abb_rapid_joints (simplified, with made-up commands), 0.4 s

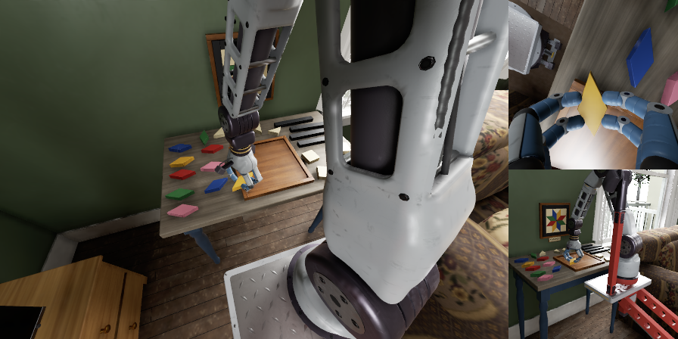R joints -16 19 137 1 23 -13, 654 100 61, 0 1 -100, 88 48 0, 25, tips 19 -22 131, 18 20 131, -18 19 131, -18 -20 131. Torso joints 354. Camera 305 167 541, 62 -19 -76, -29 -96 0
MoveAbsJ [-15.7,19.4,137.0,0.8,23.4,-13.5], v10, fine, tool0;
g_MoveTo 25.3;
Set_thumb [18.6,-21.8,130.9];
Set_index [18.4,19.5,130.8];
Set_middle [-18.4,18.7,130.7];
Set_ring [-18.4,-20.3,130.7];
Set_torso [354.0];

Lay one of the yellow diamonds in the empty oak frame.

MoveAbsJ [-1.0,21.9,133.4,-0.5,24.6,-59.8], v300, fine, tool0;
g_MoveTo 10.3;
Set_thumb [18.4,-8.8,122.9];
Set_index [18.4,-2.3,117.8];
Set_middle [-18.4,-2.0,117.9];
Set_ring [-18.4,1.9,117.6];
